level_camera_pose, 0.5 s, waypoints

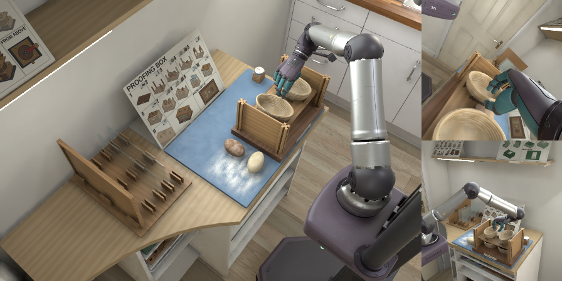R 263 1082 969, -21 96 -20, -60 -29 -74, 22, tips 16 28 125, 24 65 125, 6 65 126, -10 40 65, -21 40 59. Base. Camera 1283, -1 82 57, 100 1 0
R566771492479596480440471426022t500500500i500500500m500500500r500500500l500500500 B500500500

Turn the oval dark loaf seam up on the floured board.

R567767493479596480440471425021t500501500i500500501l500500499
